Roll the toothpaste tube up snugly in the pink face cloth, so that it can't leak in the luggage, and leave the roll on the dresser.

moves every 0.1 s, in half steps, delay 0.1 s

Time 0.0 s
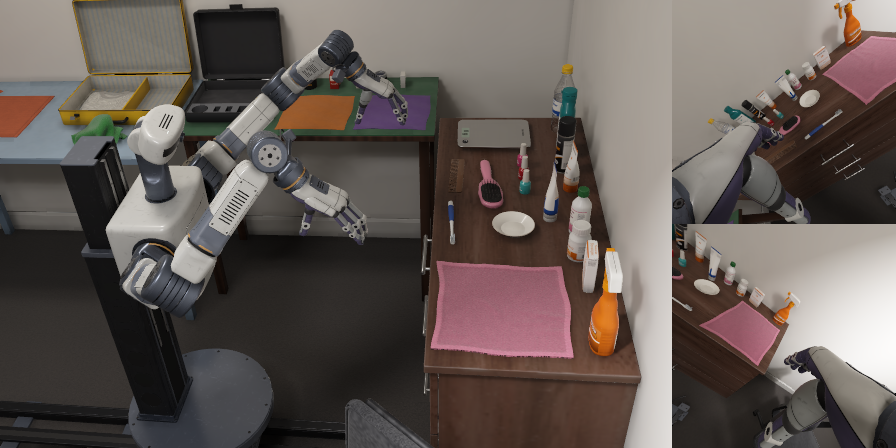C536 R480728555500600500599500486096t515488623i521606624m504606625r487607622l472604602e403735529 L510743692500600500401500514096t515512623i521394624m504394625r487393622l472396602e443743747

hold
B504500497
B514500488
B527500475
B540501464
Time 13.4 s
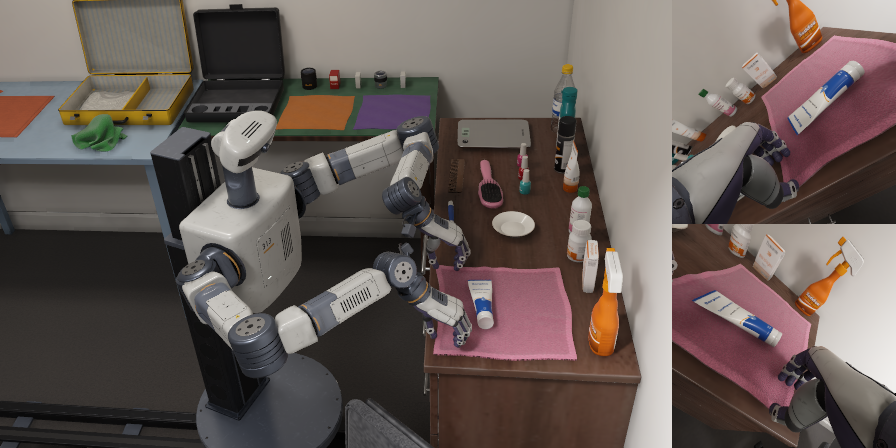C536 R537802552500600500599500488033t515523624i521571625m504571625r488572622l472574609e442760511 L544802611500600500401500511035t515478624i521429626m504428625r487428621l472426609e535761696

R500506500 L501506502
R500506500 L500506500
R500506500 L500506500
R500506500 L500506500
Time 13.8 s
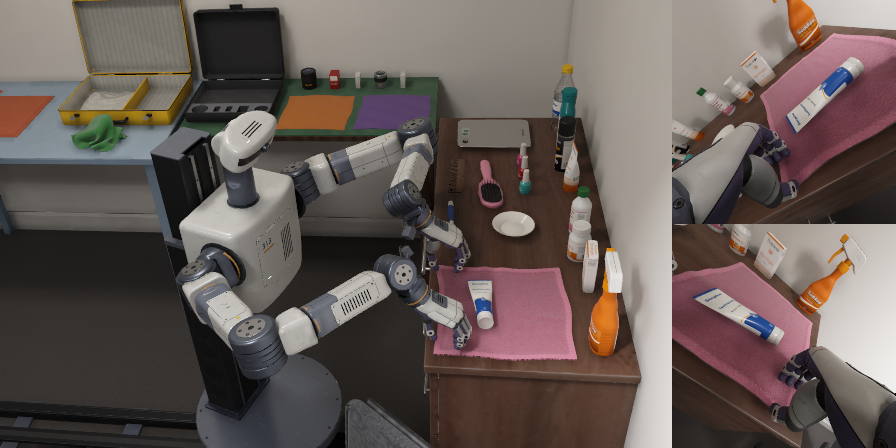C536 R537803552500600500599500488033t515523624i521571625m504571625r488572622l472574609e442761511 L544803611500600500401500511035t515478624i521429626m504428625r487428621l472426609e535762696

R500506500 L500506500
R500506500 L500506500
R500506500 L500504500
hold
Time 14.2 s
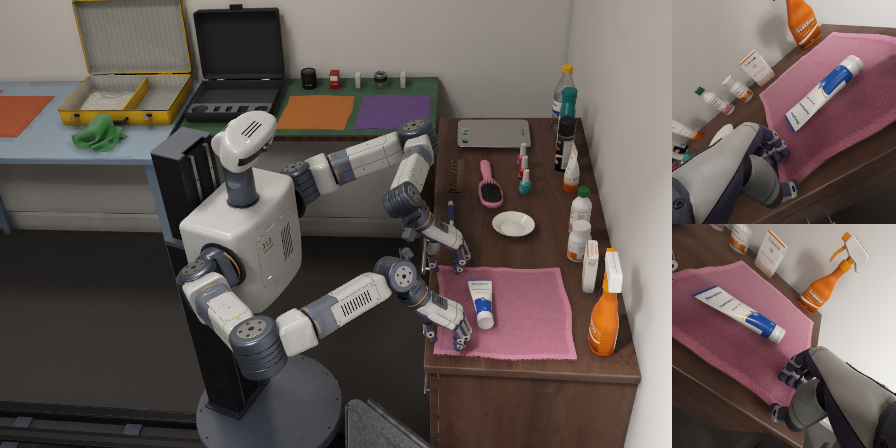C536 R537804552500600500599500488033t515523624i521571625m504571625r488572622l472574609e442761510 L544804611500600500401500511035t515478624i521429626m504429625r487428621l472426609e535762696

hold
L500504500
R500504500i500501500
L500504500i499500499
R500506500
L500506500
hold
Ri500501501
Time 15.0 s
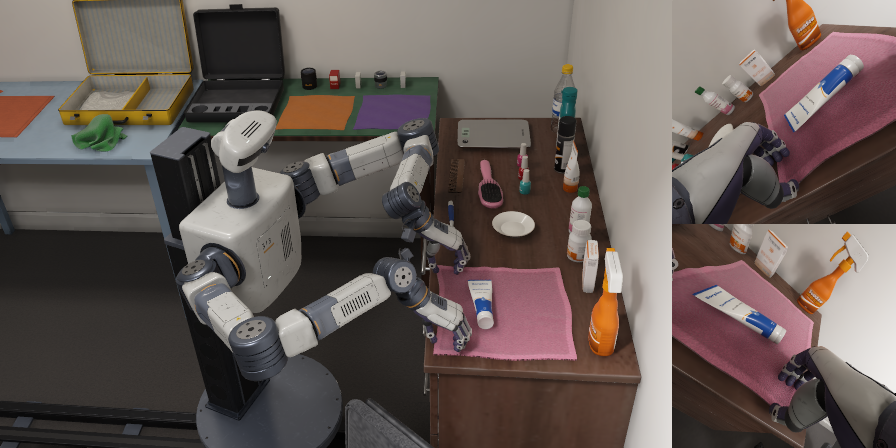C536 R537805552500600499599500488033t515523624i521571626m504571625r488572622l472574609e442762510 L544805611500600500401501511035t515478624i520428625m504428625r487428621l472426609e535763696

hold
Rt501499500 Li501501501
Rt501505500i500494500m500495500r500495500l500495500 Lt500495500i501503501m500505501r500504500l500506500
Li500504500
Ri500493499m500495500r500495500l500495500 Lt500495500i500506500m500505500r500504500
Rt500504500i500493499m500495500r500495500l500495500 Lt500496500i500506500m500506500r500504500l500505500
R499508498t499504500i500494500m500495500r500495500l500495500 Lt500496500i500505500m500506500r500504500l500505500
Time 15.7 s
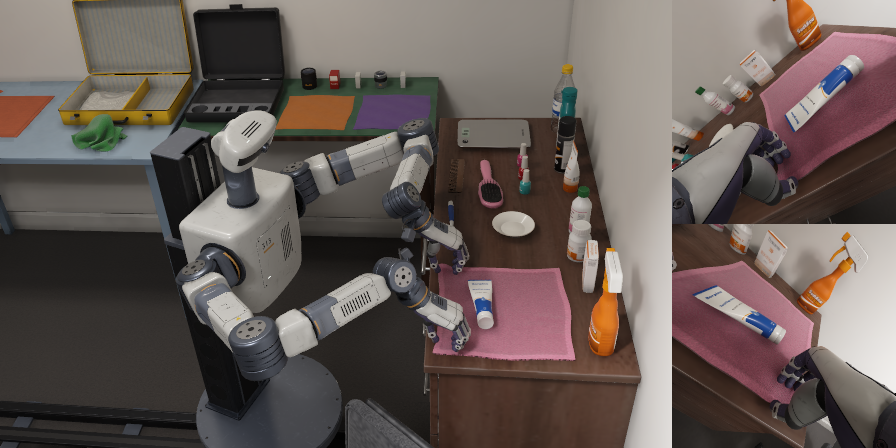C536 R537805552500600499599500488024t516527624i521565625m504566625r488567622l472569609e442762510 L544805611501600499401501511025t515473624i521433626m504433625r487433621l472432609e535763696

Rm500495500r500495500l500495500 Lt500496500i500506500m500505500r500504500l500505500
Rt500504500i500495500m500496500r500495500l500495500 Lt500496500i500506500m500505500r500504500l500505500
Rt500504500i500493499m500495500r500495500l500495500 Lt500496500i500506500m500505500r500504500l500504500
Rt500504500m500495500r500494500l500495500 Lt500495500i500507500m500505500r500504500l500505500
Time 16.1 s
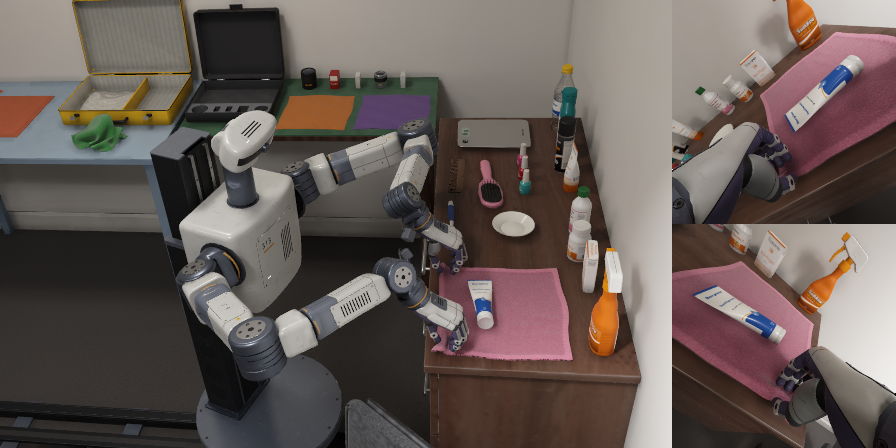C536 R537805552501600499599499489014t515532624i521560626m504561625r488560622l472562609e442762510 L544805611501600499401501511014t515468624i521439626m504440625r487438621l472438609e535763696

Rt500504500i500494500m500495500r500494500l500495500 Lt500495500i500507500m500505500r500504500l500505500
Rt500505500i500495500m500496500r500494500l500495500 Lt500495500i500508499m500505500r500504500l500505500
Rt500505500i500494500m500495500r500494500l500495500 Lt500495500i500508499m500506500r500504500l501505500
Rt500506500i500492499m500495500r500494500l500495500 Lt500494499i500508498m500506499r500504500l501505500
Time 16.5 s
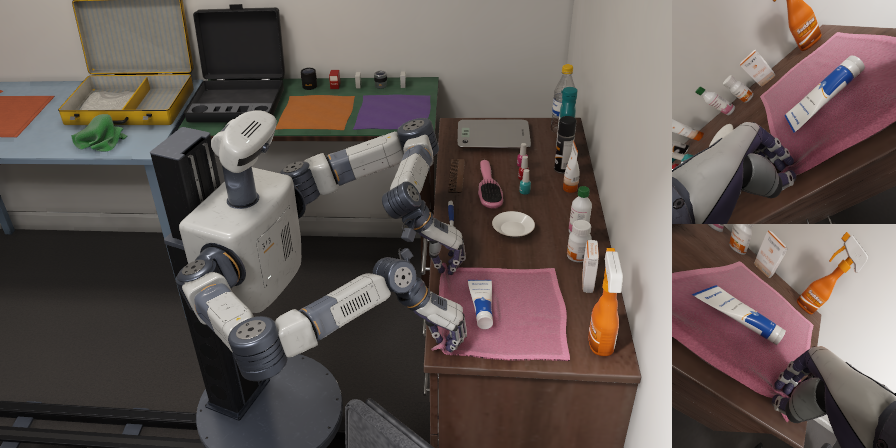C536 R537805552501600500599499488006t515535625i521556626m504556626r488553622l472556609e442762510 L544804611501600499401501511005t515465625i521445626m504445626r487443621l472444609e535763696

R500508500t500507499i500497499m500494499r500495500l501495500 Lt500494499i500505498m500506499r500504500l500505500
Rt500512496i499492497m500496498l501496500 Lt500489496i499508497m500504498r500508500l500504500
Rt502529488i498483493m500491496 Lt503473489i498516494m500508496
Rt505543477i497476488m501487493 Lt505459478i497524489m501512493r500505500
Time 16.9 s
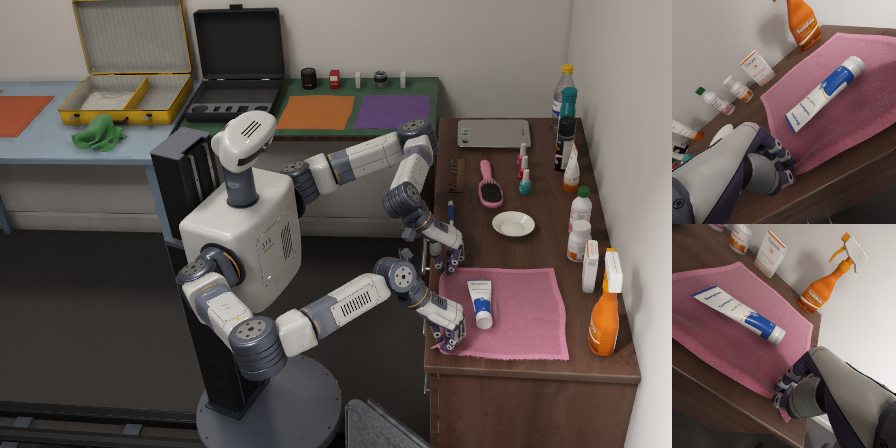C536 R537805552500600499599500488002t516535625i521552626m504554626r487547622l473550609e442762510 L544804611501600499401501511002t515464625i522447626m504447626r487450622l472450609e535763696

R499506498t505546474i498474487m501487493 Lt506457475i496526487m501513493
R499506498 L500506500
Li496527486
Rm502488494
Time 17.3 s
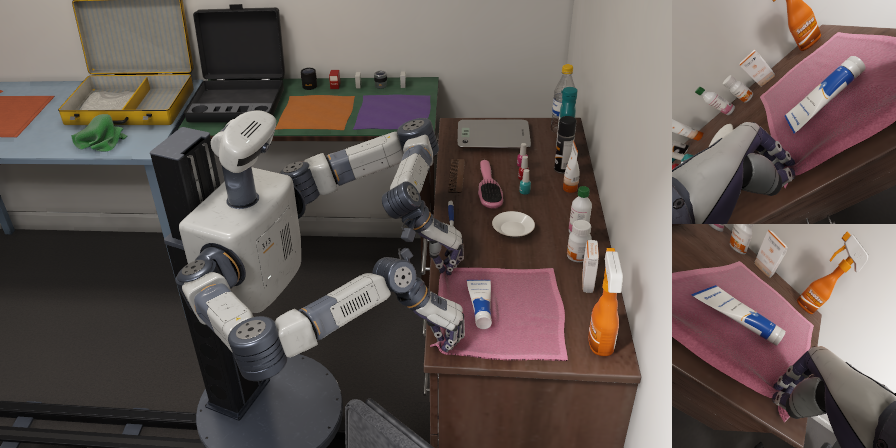C536 R536805552500600500599500489000t516539625i521552626m503552625r487547622l473549609e442762510 L544804611500600499401500511000t516461624i522447626m503449625r487453622l472451609e535763696

Ri497472486
Rt505544474
hold
R500504500t505544474 L501504502
R494496501500498500500 L495496502
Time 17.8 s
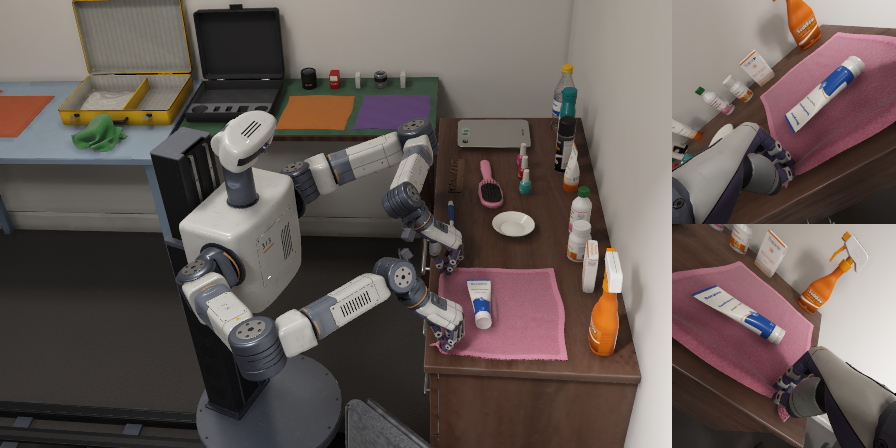C536 R536805552500600500599500488000t516539625i521552626m504552625r487547622l473549609e442762510 L544804611500600499401500511000t516461624i522447626m503450625r487453622l472451609e535763696

R485486500 L485486505503500501500
R470484502 L472484506
R460488504502500499500 L460488504
R456492504 L454494505
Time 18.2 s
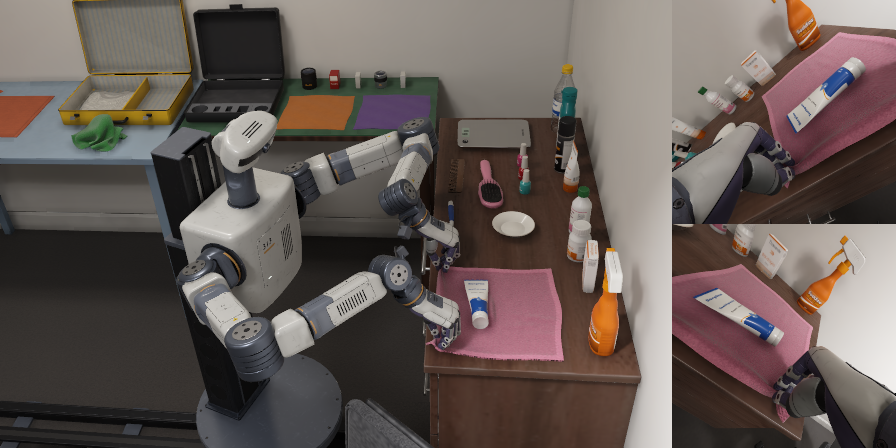C536 R532802553500600500599500489000t516539625i522553626m504552625r487547622l473549609e437761508 L540802612500600500401500511000t516461624i522447626m503450625r487453622l472451609e535761696

R455496502 L454496505e495476493
R456498504 L457498506e490466493
R454498505 L457498506e490468493
R456498504 L457498506e490468491
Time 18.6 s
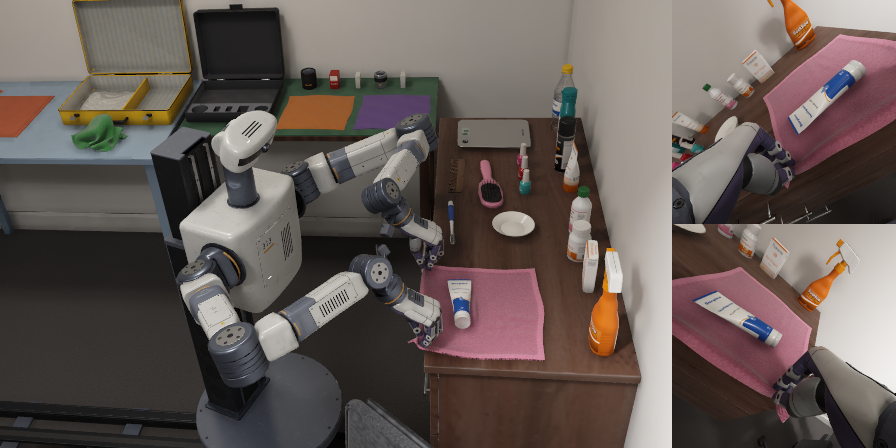C536 R522802554501600500599499489000t516539625i522553626m504552625r487547622l473549609e430761505 L530801613500600500401500511000t516461624i522447626m503450625r487453622l472451609e534755694

R460498504 L460498504e490466491
R477498502 L477500502e493476494
R492500501 L494500501
R500502500
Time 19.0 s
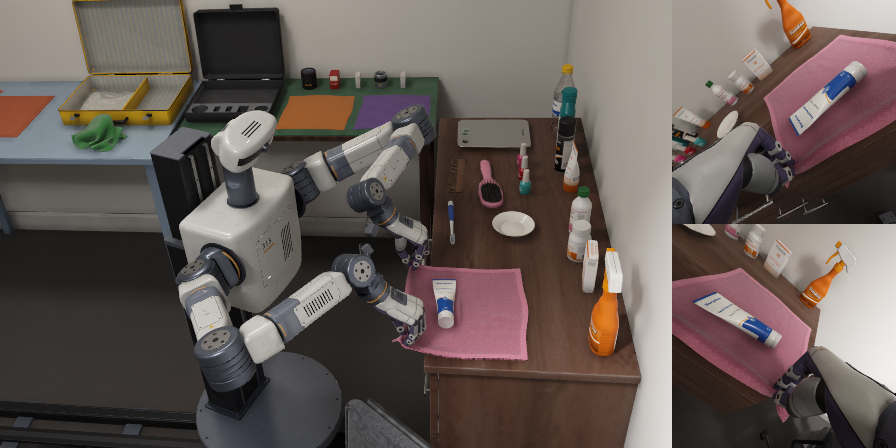C536 R515801554501600500599499489000t516539625i522553626m504552625r487547622l473549609e426760504 L523801614500600500401500511000t516461624i522447626m503450625r487453621l472451609e532750693

hold
hold
R514480498501500506500 L511484500501500506500
R533462496500500511500 L525468498500500511500
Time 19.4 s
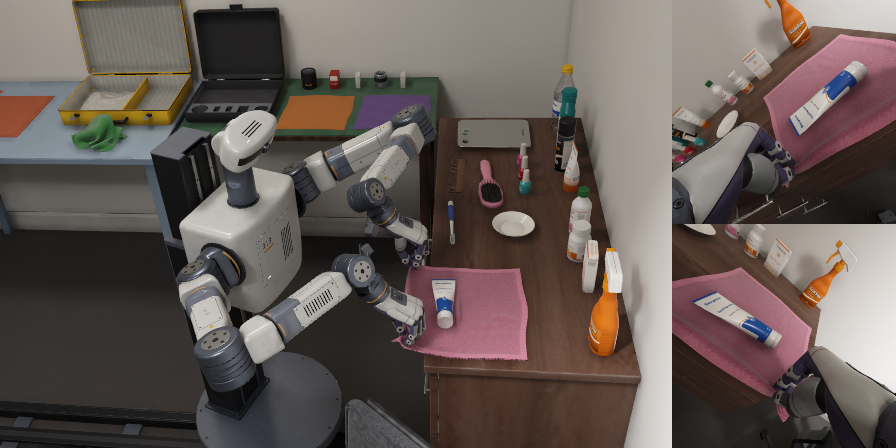C536 R516801554500600500599500489000t516539625i522553626m504552625r487547622l473549609e428760504 L524801614499600501401499511000t516461624i522447626m503450625r487453621l472451609e532750694

R545456498501500513500 L536462497501500513500
R549462496502500514500 L542468497502500514500
R554472494501500517500 L548478494503500516500
R558484492502500519500 L552488494502500519500
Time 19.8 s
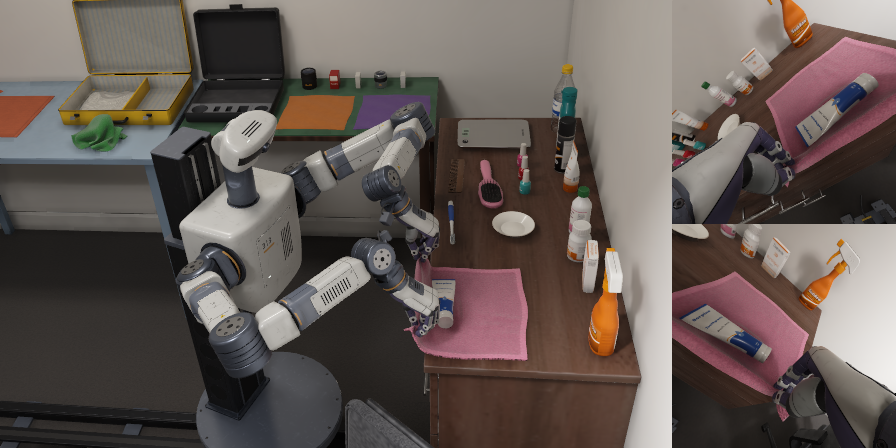C536 R525792553489599502599511489000t516539625i522552626m504552625r487547622l473549609e439755511 L531793613489599502401489511000t516461624i522447626m503450625r487453621l472451609e532751696

R560498493501500517500 L553502496501500517500
R558510494500500515500 L549512496502500514500
R552520494501500513500 L541518495501500513500
R543526494500500511500 L537522495500500511500
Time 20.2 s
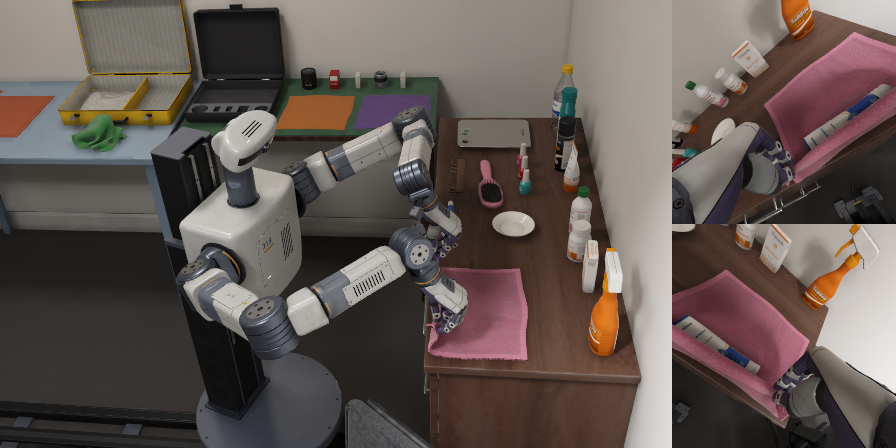C536 R537792552476597503597524490000t516539625i522552626m504551625r487547622l473549609e452755520 L542794612476597503404476511000t516461624i522448626m503450625r487453621l472451609e533755696

R535530495501500506500 L531524497501498506500
R529534496500500504500 L525528498502498504500e503508497
R523536497500500500500 L519528498500500500500
R516534497 L514528498
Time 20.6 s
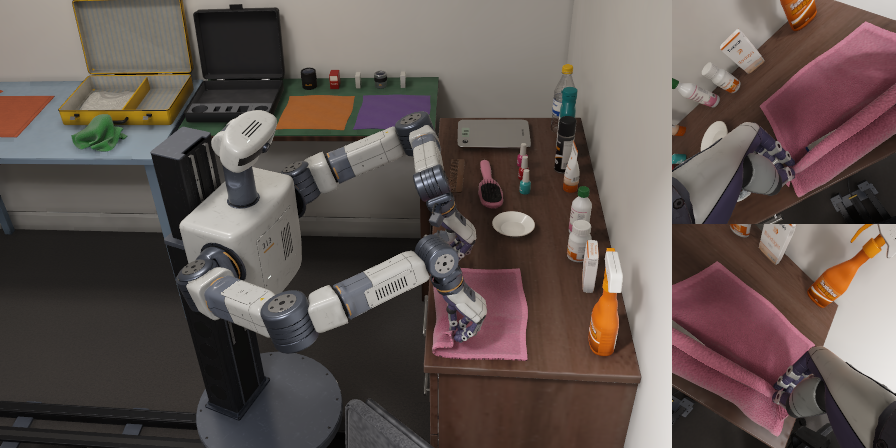C536 R545799551471596503595529490000t516539625i522552626m504551625r487547622l473549609e458759524 L548799611471596504405471510000t516461624i522448626m503450625r487453621l472451609e534757695

R509522496 L509518500
R504508498
hold
hold
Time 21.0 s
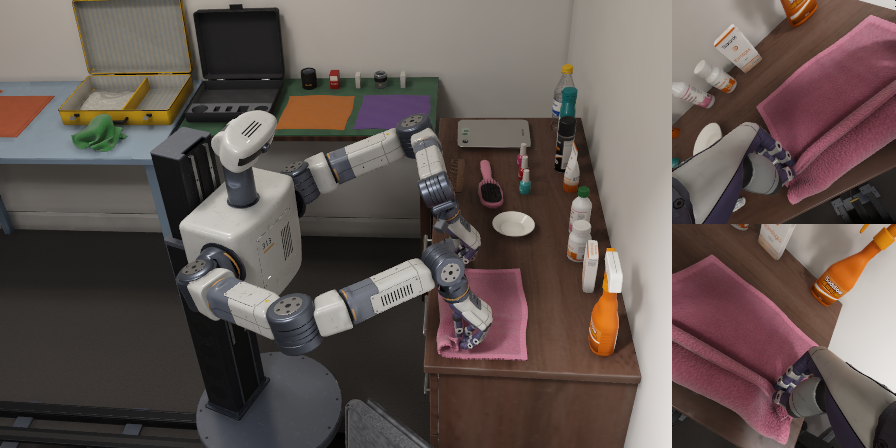C536 R546802551472596504596528490000t516539625i522552626m504551625r487547622l473549609e459760524 L550802611472596503405472511000t516461624i522448626m503450625r487453621l472451609e535758695

R503500497t505543475i496473486 L503500501t505459477i496526487
R505498498t503532484i498483492m500495496r499505500l498505501 L507498501t503470485i497517492m502503497r500495501l499495501
R508498499t500507495i499502499m500507499r500511500l498511501 L509498500t500494496i499499498m501491500r499485501l499489501
R510498498t499488499i500508498m500516500r499519500l499518501 L513496499t498511500i498486500m501487500r499482500l499482501
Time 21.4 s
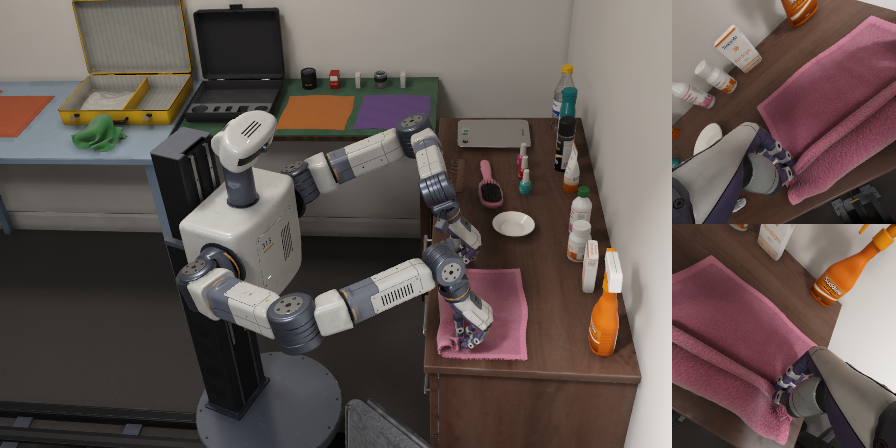C536 R547802551472596504596528490000t516540625i520554627m504552625r487550622l472552610e460760525 L550802611472596503405472510000t518461624i526447626m504449624r487450622l472448610e535758695

R523494497t499484500i502515500m500515501r500514500l501516499 L525492498t497515500i496484499m500484501r501487499l501483500
R535490495t499483501i501515498m500512500r501509499 L538488496499500498500t498517501i497485499m500487501r501491499l501489499
R542480497t499492501i500509500m500504501r501505500l501505499 L540478496499500492500t499508500i499494499m500493500r501495500
R540468496t500499500i500501499 L533466496498500486500t500501500i499500500m500499500
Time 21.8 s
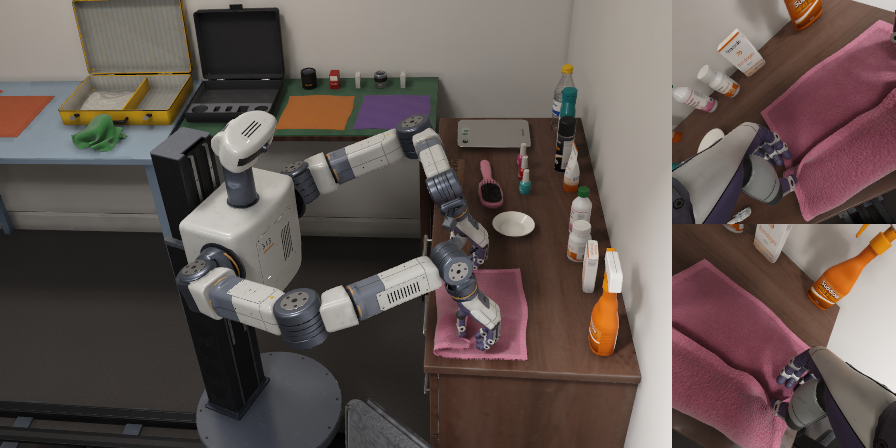C536 R553800550472596504595528490030t515524624i521569625m504570625r487566621l472569609e465760531 L557800610473596503404473510030t515476624i521430625m504431625r488433621l472430610e535758694

R517446495498500496500t500502500m500498500r500502500 L512448497498500475500
R493428488498500495500i500498500 L491440500497500469500e487464510
R472422466498500490500 L483444501498500470500
R461432445498500486500 L486458502497500477500
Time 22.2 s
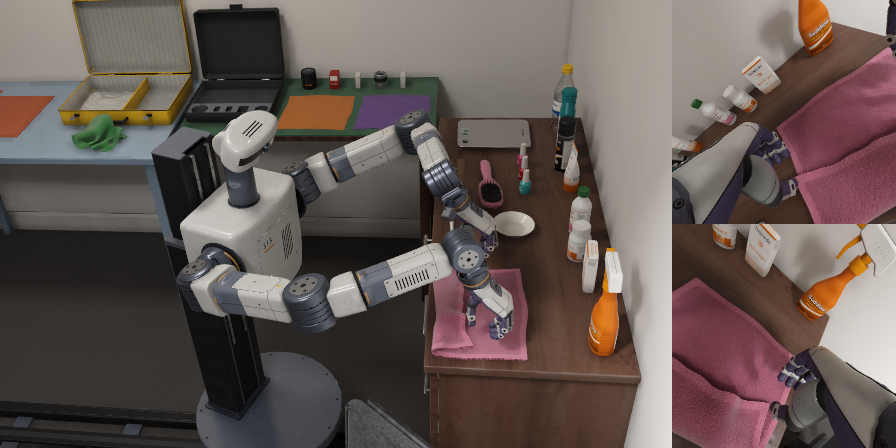C536 R555788548475597503596525490028t515525624i521569625m504569625r488569621l472571609e464754532 L559789610492600501401492511029t515475624i521432625m504432625r488431622l472429609e532752695

R457444432498500481500 L493478499499500487500
R454446426499500478500 L499494498500500496500
R455446428500500480500e428486446
R456448430498500481500 L500500500
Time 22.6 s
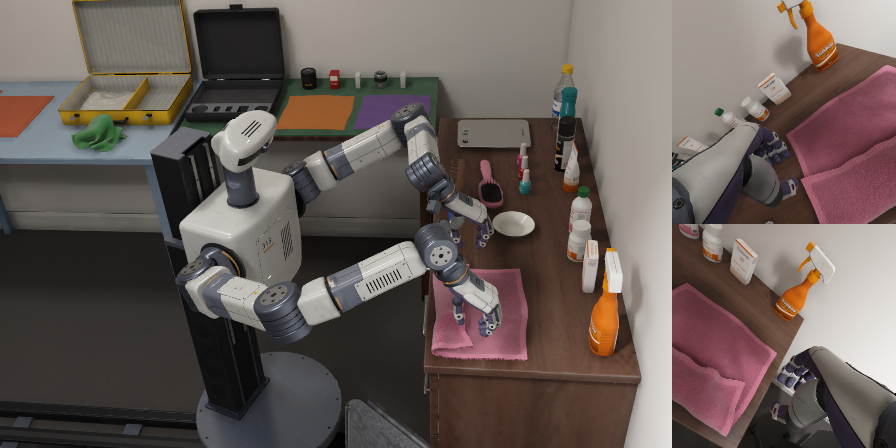C536 R546775533489599501599511490028t515525624i521568625m504568625r488569621l472571609e449751519 L558785610500600501401500511028t515475624i521432625m504432625r488431622l472429609e532750695

R462456443497500484500
R472470456499500487500
R488484477
R497494493
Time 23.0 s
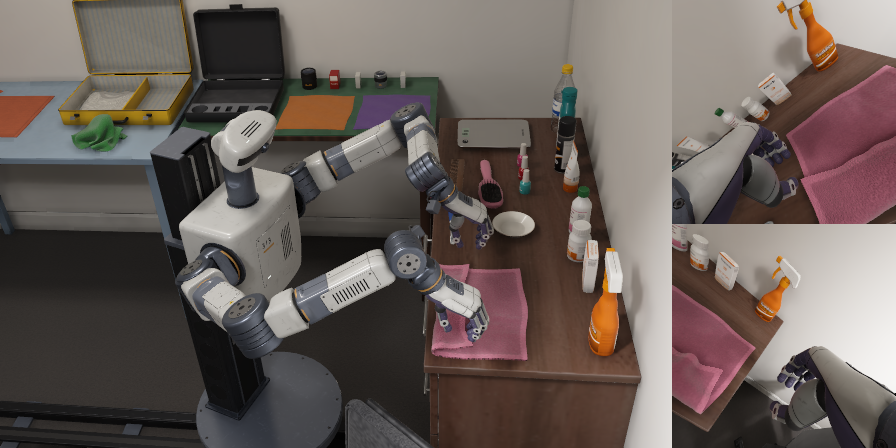C536 R539767522500600500599500489028t515525624i521568625m504568625r488569621l472571609e440750513 L558785610500600501401500511028t515475624i521432625m504432625r488431622l472429609e532750695

hold
hold
Lt508510500i500492500m500492500r500492500l500492500
Lt515526500i500483501m500486501r500484501l503493500
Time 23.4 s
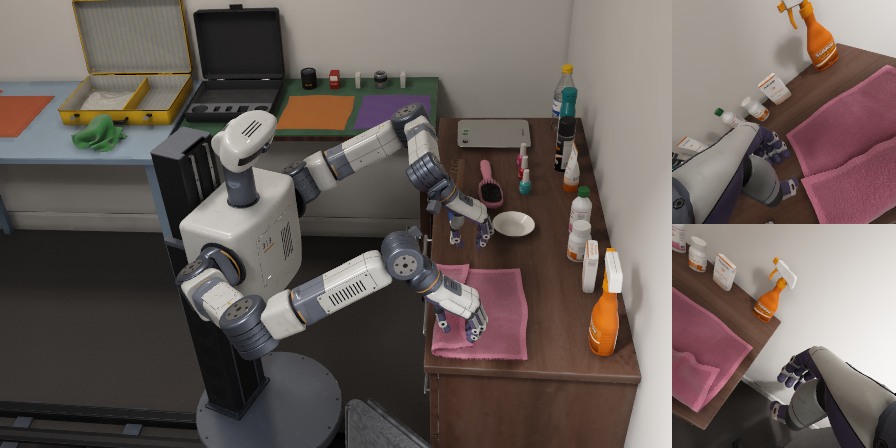C536 R539766521500600500599500490028t515525624i521568625m504568625r488569621l472571609e440750513 L558785610500600501401500511029t515475624i521432625m504432625r488431622l472429609e532750695

Lt514527501i500482501m500482503r501482502l503484498
Lt514527497i501482500m501482502r500482500l500484497
Lt514525492i502482498m501482500r498482499l497485497
Lt515525488i502482497m501481499r497482497l494486495
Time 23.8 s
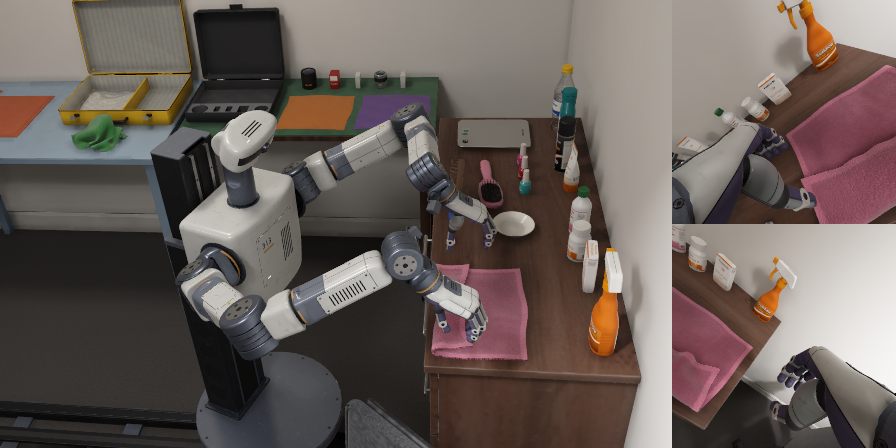C536 R539766521500600500599500489028t515525624i521568625m504568625r488569621l472571609e440750513 L558785610500600501401500511083t534507624i521409626m504410628r488409623l474410607e532750695

Lt514518489i502482495m500481498r498482496l495486494
Lt515509491i502483494m500481496r498482494l495487493
Lt517505490i502485493m500482494r499483493l496487492
Lt518502490i501487493m500482493r499483491l497489492
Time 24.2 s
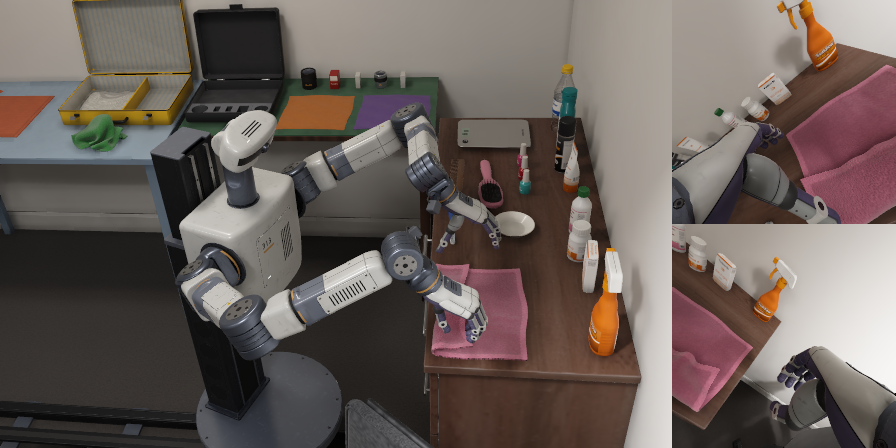C536 R539767521500600500599500489028t515525624i521568625m504568625r488569621l472571609e440750513 L558785610500600501401500511096t553525612i524386620m505385625r485385618l467393600e532750695

Lt516501491i501488493m500482492r499484490l497490492
Lt512499494i501488492m500483491r499485489l498493493
L497500497t512499492i501491493m500485490r499489492l498495494
L480504478500500496500t515499489i501494495m500488492r499492494l498496495
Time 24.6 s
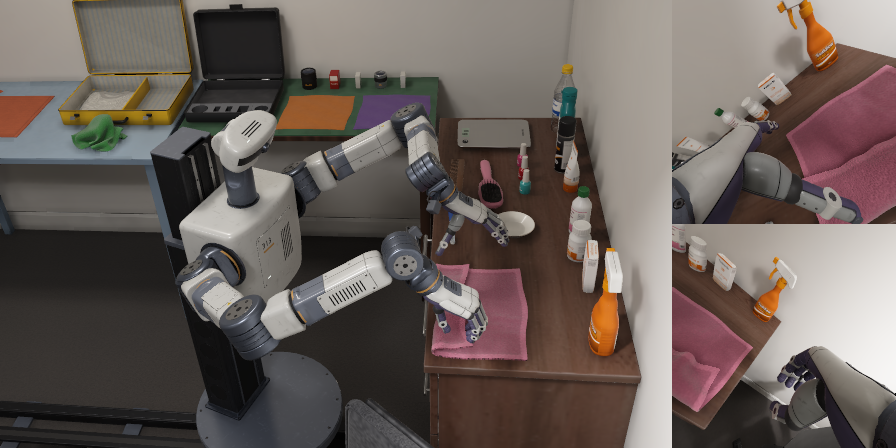C536 R539767521500600500599500489028t515525624i521568625m504568625r488569621l472571609e440750513 L558785610500600501401500511096t574523603i525370610m505362614r484364605l464381591e532750695

L461508456500500489500t514500488i501494495m500492494r499495496
L445512435500502485500t512499489i501494494m500494495r499495495e498480435
L436514423501502482500t513499486i500494494m500494495l499496495e492476418
L429514418500500480500t513498485i500494493l499496495e488478405
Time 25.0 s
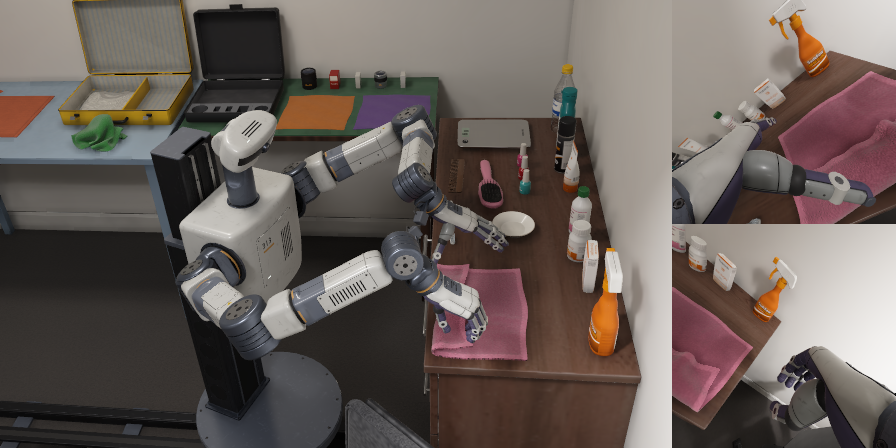C536 R539767521500600500599500489028t515525624i521568625m504568625r488569621l472571609e440750513 L549787599508600501401508512096t591520590i526363604m505351606r482357599l462379588e531747682

L429514418501500482500t512496485i500494493m500497497l499496495e484482400
L429516418501502482500t511497484l499497496e475480395
L430516420501502482500t509497484l499499498e458466396
L430516420500500480500t508496487e449468394
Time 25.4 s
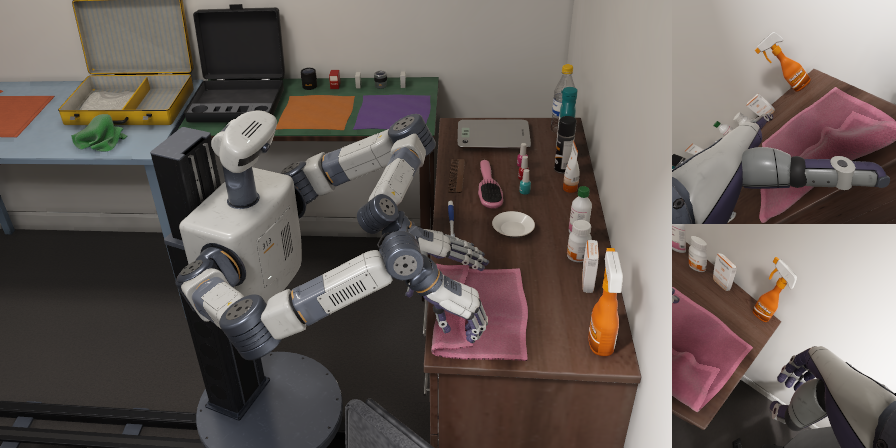C536 R539766521500600500599500489028t515525624i521568625m504568625r488569621l472571609e440750513 L534790582522597501403522512096t607512572i526357597m505347602r482355597l461375583e526741660

L431522423500500480500t507495486e449488394
L437544441501502482500t506495487l499498497e461514408
L443564460502502484500t506496484l499497496e482550420
L459568481501500487500t505495486e503574442
